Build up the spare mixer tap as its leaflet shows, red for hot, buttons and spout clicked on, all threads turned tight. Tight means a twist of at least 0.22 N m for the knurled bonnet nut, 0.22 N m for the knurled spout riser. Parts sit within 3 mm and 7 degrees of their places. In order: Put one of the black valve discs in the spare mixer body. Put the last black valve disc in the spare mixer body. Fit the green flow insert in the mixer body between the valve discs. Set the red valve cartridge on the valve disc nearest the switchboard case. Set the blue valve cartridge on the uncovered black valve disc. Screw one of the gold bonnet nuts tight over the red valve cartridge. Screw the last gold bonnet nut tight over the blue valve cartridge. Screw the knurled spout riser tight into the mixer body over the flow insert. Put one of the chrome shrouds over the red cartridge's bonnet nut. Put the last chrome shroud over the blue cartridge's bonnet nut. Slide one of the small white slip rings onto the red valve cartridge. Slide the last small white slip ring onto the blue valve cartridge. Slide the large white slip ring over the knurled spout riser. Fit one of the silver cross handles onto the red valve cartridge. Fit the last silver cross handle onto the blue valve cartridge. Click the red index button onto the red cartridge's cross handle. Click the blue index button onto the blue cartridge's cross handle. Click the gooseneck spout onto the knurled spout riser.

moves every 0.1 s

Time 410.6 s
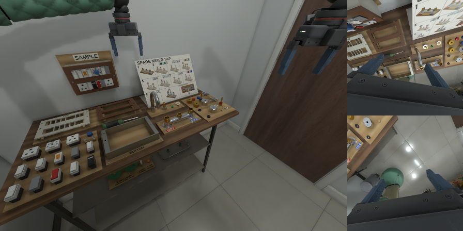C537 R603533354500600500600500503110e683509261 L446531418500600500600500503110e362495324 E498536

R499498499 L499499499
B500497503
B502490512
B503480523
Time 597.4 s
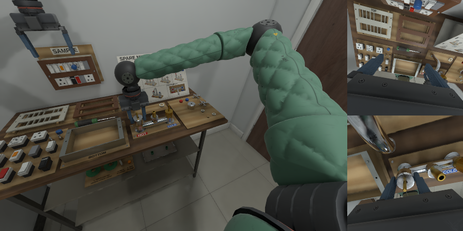C539 R459595361500600500592500540047e581514380 L382530387500600500592500538110e337494269 E477538

R501501499500500500510e496504502
R501500499500500500509
hold
hold
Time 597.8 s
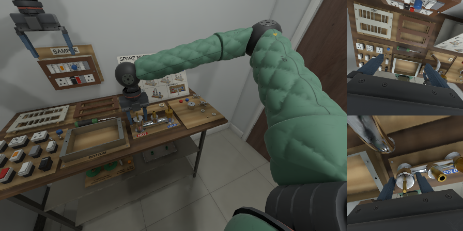C539 R459595361500600500592500540056e581514380 L382530387500600500592500538110e337494269 E477538

R501498499
R500493499
R501485499
R503471500
R507461503
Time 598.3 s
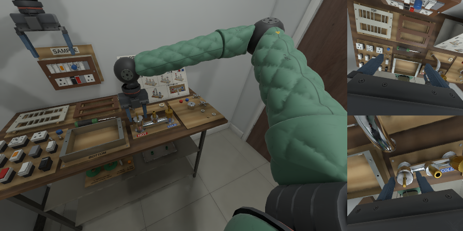C539 R460589361500600500592500540056e583512379 L382530387500600500592500538110e337494269 E477538

R517460511e519488491
R529467520500500500505
R538478527
R543491530
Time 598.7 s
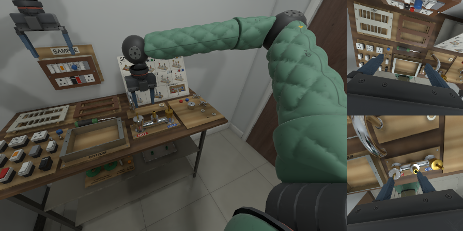C539 R468576367500600500592500540061e596509374 L382530387500600500592500538110e338494270 E477538

R545501532e541516490
R544507531e538515489
R544511531
R543513530
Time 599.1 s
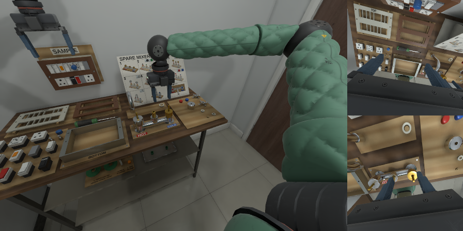C539 R488578382500600500592501540061e614515368 L382530387500600500592500538110e337494269 E477538

R543514530
R542515530e527518489
R542515530e526516488
R543515530e526517487
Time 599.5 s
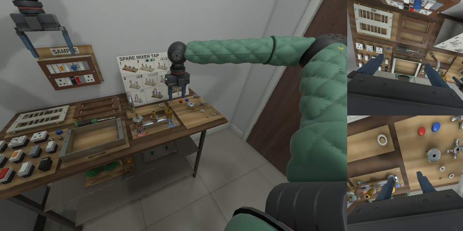C539 R506585395500600500592500540061e629523362 L382530387500600500592500538110e337494269 E477538

R541515528e521517489
R538513527e518515490
R531511522e513512493
R523510516e508509496
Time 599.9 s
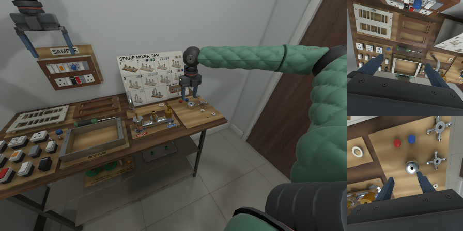C539 R523592407500600500592501540061e639530356 L382530387500600500592500538110e337494269 E477538

R513508509
R506507504
R502503501
R500501499
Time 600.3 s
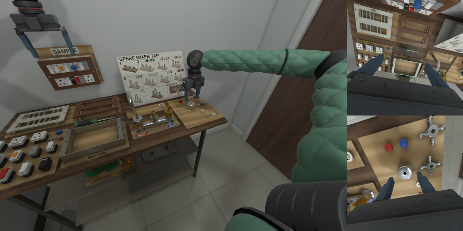C539 R526595410500600500592500540061e640532354 L382530387500600500592500538110e337494269 E477538

hold
hold
R500498499
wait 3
R498498499
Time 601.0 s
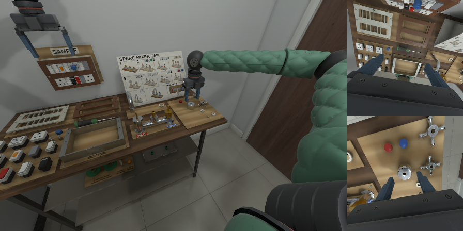C539 R527596410500600500592500540061e641532354 L382530387500600500592500538110e337494269 E477538

R498498498
hold
hold
hold
R499510499
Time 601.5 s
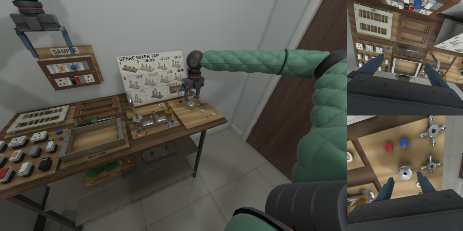C539 R526596409500600500592500540061e640532355 L382530387500600500592500538110e337494269 E477538

R500522499
R500524498
R500518498
R499510499
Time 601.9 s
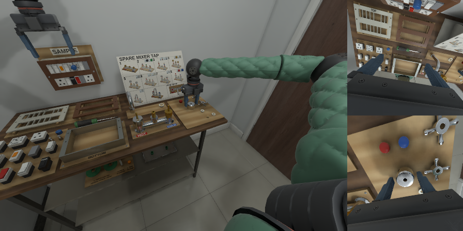C539 R526605409500600500592500540061e640535355 L382530387500600500592500538110e337494269 E477538

R499506499
R499502499
R500500498
hold
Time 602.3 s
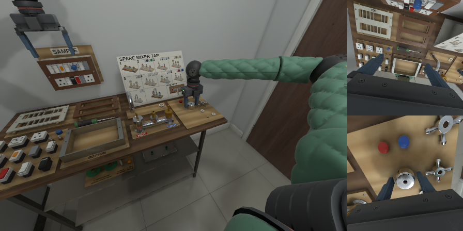C539 R526607409500600500592500540061e640536356 L382530387500600500592500538110e337494269 E477538

R500499499500500500481
hold
hold
hold
R499494499e494495504
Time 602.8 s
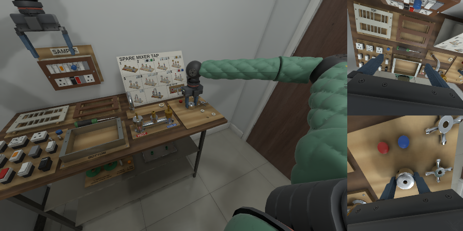C539 R526607409500600500592500540048e640536356 L382530387500600500592500538110e337494269 E477538

R499488498
R497478496
R493467491
R485459484
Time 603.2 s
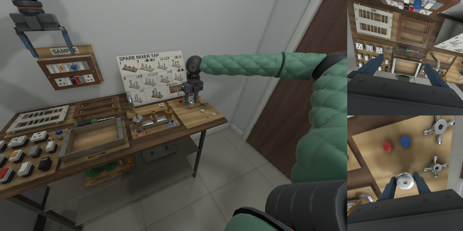C539 R525599408500600500592500540047e640532355 L382530387500600500592500538110e337494269 E477538

R476458475e484482509
R471463469e480480511
R467466466e477480513
R465471463500500500500e475482514
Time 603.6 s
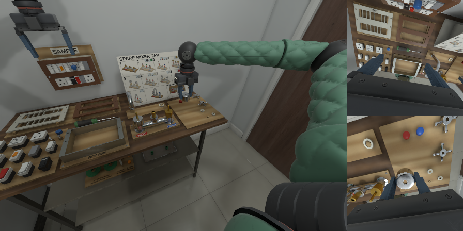C539 R514583397500600500592500540047e634525358 L382530387500600500592500538110e337494269 E477538

R465475463e471482515
R464481461e469485516
R464490462e468486516
R470501469
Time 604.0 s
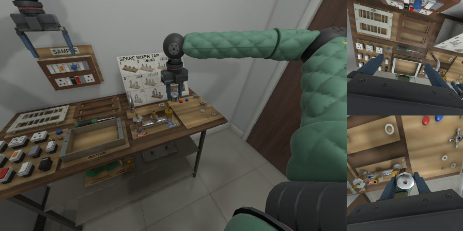C539 R499576381500600500592500540047e624517363 L382530387500600500592500538110e337494270 E477538

R480511479
R491515489
R497513495
R500507499
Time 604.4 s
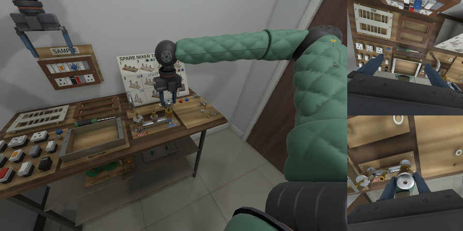C539 R493581376500600500592500540047e619517366 L382530387500600500592500538110e337494270 E477538

R500503499
R500501499
hold
hold
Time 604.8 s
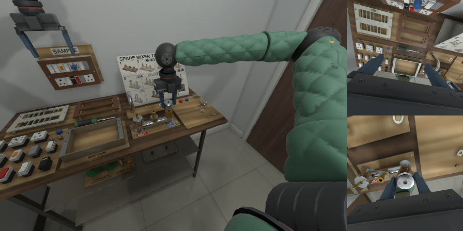C539 R493583376500600500592500540047e619518366 L382530387500600500592500538110e337494270 E477538

hold
R500503498
R500507498
R500508499
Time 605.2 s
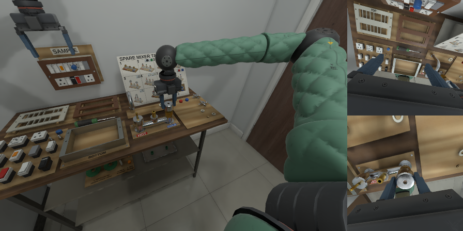C539 R493585376500600500592500540047e619519367 L382530387500600500592500538110e337494270 E477538

R500505499
R500503499
R500501499
R499500498
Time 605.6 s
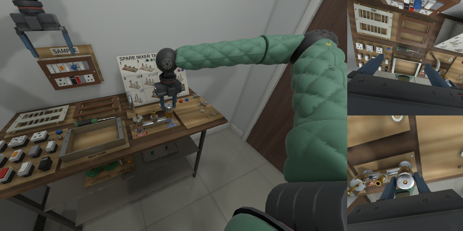C539 R494587376500600500592500540047e619520367 L382530387500600500592500538110e337494270 E477538

R499499498
hold
R500498499
R500500499
R500508499e494503504
R500517499e494505505
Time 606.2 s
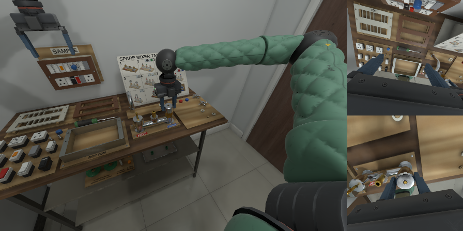C539 R493589376500600500592500540048e619520367 L382530387500600500592500538110e337494270 E477538

R500517499
R500511499
R500505498
R500502498500500500510
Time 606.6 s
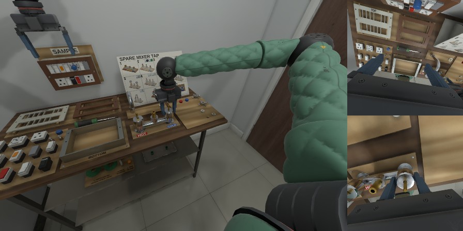C539 R494595376500600500592500540047e619522368 L382531387500600500592500538110e337494269 E477538

R499500499500500500509
hold
R500498499
R500497499
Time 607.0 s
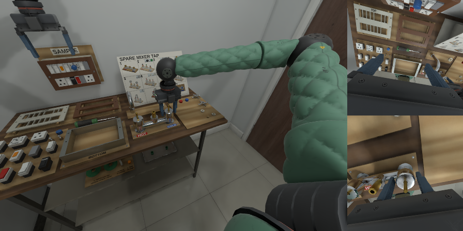C539 R493595376500600500592500540056e618523368 L382530387500600500592500538110e337494270 E477538

R500491498
R500484499
R503470500
R508460502500500500479e506487493
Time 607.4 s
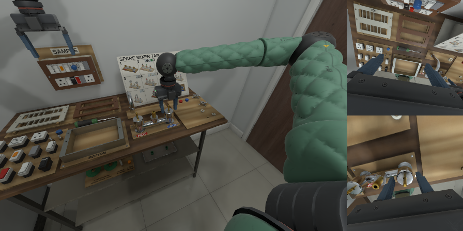C539 R494589376500600500592500540056e619521367 L382531387500600500592500538110e337494269 E477538

R521458509
R534464515
R546477521
R550492522e535514479
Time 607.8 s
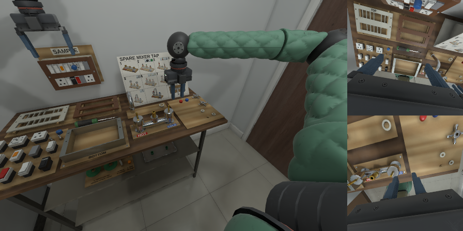C539 R507575382500600500592500540035e632520359 L382530387500600500592500538110e337494270 E477538

R551502523e534516478
R550508523
R549516522
R545523520
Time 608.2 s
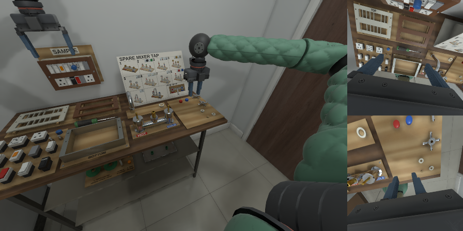C539 R528578392499600500592501540035e647529348 L382530387500600500592500538110e337494270 E477538

R537532517
R528538513e512517491
R518537508e506512496
R509529503e501507500
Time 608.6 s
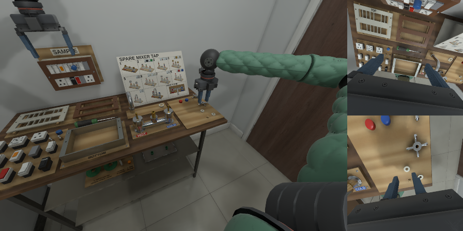C539 R541594398500600500592500540035e654537342 L382531387500600500592500538110e336494270 E477538

R502518500
R500510499
R500505499
R500502498
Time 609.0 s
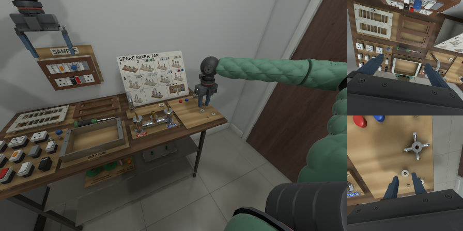C539 R542600399500600500592500540035e655538342 L382530387500600500592500538110e337494270 E477538

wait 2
R499498499
hold
R499499499
R500503499
